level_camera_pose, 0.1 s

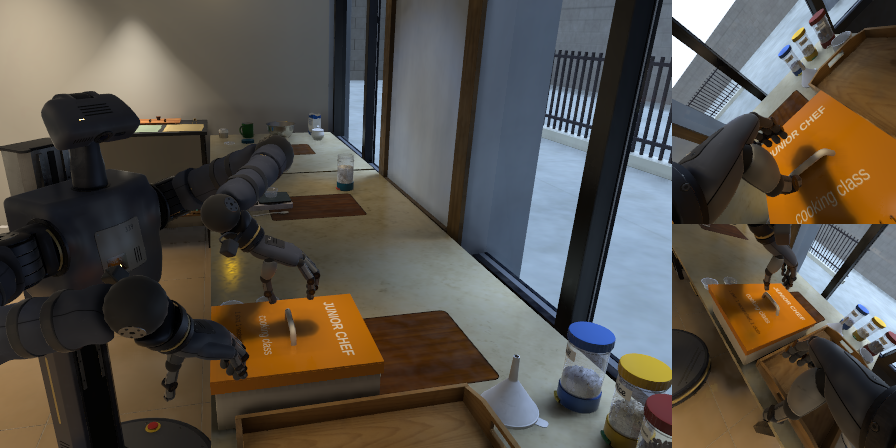R -201 501 654, -16 98 15, 70 0 71, 83, tips 15 -2 125, 21 96 125, 4 96 125, -13 96 122, -28 96 107. L -84 508 931, 13 99 9, -99 14 -10, 61, tips 15 -9 124, 21 -84 126, 4 -84 125, -13 -85 122, -28 -87 109. Base. Camera 707, 1 35 94, 100 -1 0
R450625414484598515570500571083t500500500i500500500m500500500r500500500l500500500 L479627483513599509401514490061t500500500i500500500m500500500r500500500l500500500 B500500500

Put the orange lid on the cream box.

R450625414484598515570501571083l500502500 L480622488512599505401513494068t500504500i500496500m500496500r500496500l500499500
